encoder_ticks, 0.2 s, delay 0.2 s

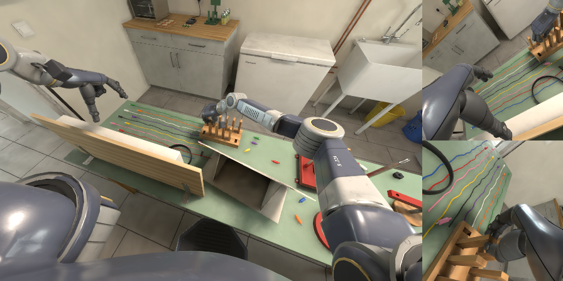R joints 1 76 -93 42 104 -39 -54, 632 100 904, 25 1 -97, 16 98 5, 7, tips 15 36 124, 23 58 125, 7 58 125, -10 40 61, -21 40 55. L joints 89 84 -52 107 91 -92 6, 402 381 1172, 0 0 -100, -98 18 0, 96, tips 15 12 123, 23 -106 124, 6 -106 125, -10 -40 66, -21 -39 60. Torso joints 617. Base. Camera 106 13 1469, 58 9 -81, 15 -99 0
2054,2910,994,2530,3228,1601,1434,7,15,36,124,23,58,125,7,58,125,-10,40,61,-21,40,55,3058,3009,1461,3263,3087,1006,2122,96,15,12,123,23,-106,124,6,-106,125,-10,-40,66,-21,-39,60,617,0,0,2048

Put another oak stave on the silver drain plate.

2089,3022,1012,2610,3218,1520,1533,0,17,54,117,22,48,122,6,50,121,-10,41,57,-21,41,52,3060,3000,1455,3269,3081,1010,2120,96,15,12,123,23,-106,124,6,-106,125,-10,-40,66,-21,-39,60,622,0,0,2048
